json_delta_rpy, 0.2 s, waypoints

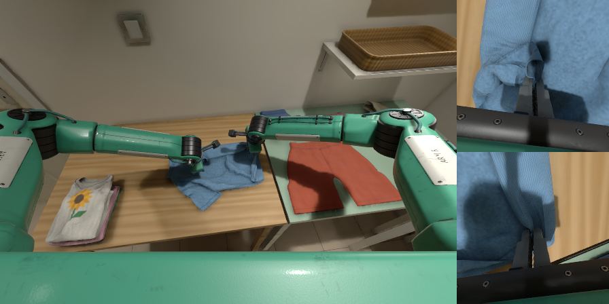R 660 -96 25, 33 6 -94, 93 11 34, 4. L 570 133 24, 34 5 -94, -89 -29 -34, 3. Base. Head 0 53. Camera 130 0 693, 60 0 -80, 0 -100 0

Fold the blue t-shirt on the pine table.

{"right": {"position": {"x": -0.4, "y": -0.7, "z": -2.0}, "rotation": {"roll": -0.1, "pitch": 0.0, "yaw": -0.4}, "grip": 0.02}, "left": {"position": {"x": -0.4, "y": 0.7, "z": -0.6}, "grip": 0.04}, "base": {"forward": 0.0, "left": -0.1, "turn_left": 0.0}, "head": {"pan": -0.1, "tilt": 0.0}}
